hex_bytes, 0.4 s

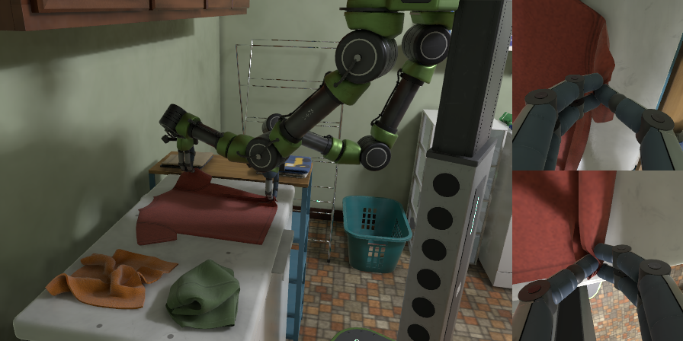R 61 604 1343, 4 98 19, 21 -19 96, 0, tips 0 -8 145, 12 5 147, -12 5 147. L -228 548 1441, 4 98 19, 21 -19 96, 0, tips 0 6 145, 12 -4 146, -12 -3 147. Base. Camera 1496, 1 36 93, 100 -2 0

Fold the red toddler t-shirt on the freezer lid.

8007907B975C808804FFF80080080080080080080080080080669D7597617F07F9FFF800800800800800800800800800800800800
